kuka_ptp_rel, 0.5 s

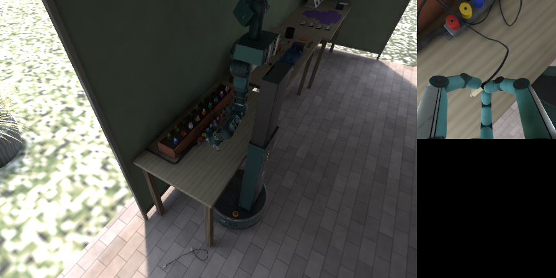R joints -100 -16 119 -48 -110 -119, 145 144 942, 14 -33 -93, -95 -30 -4, 5, tips 0 -19 137, 4 2 135, -9 5 135. Torso joints 832. Base. Camera -396 1081 2154, 37 -57 -73, -85 -53 -1

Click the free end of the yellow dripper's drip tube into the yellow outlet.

PTP_REL {A1 -12.86, A2 -9.19, A3 -0.85, A4 -7.63, A5 0.36, A6 -14.21}
GRIP(10.0)
SET_thumb({thumb_x 0.0, thumb_y -1.9, thumb_z 2.5})
SET_index({index_x 2.6, index_y 1.8, index_z 5.2})
SET_middle({middle_x -2.8, middle_y 0.9, middle_z 5.2})
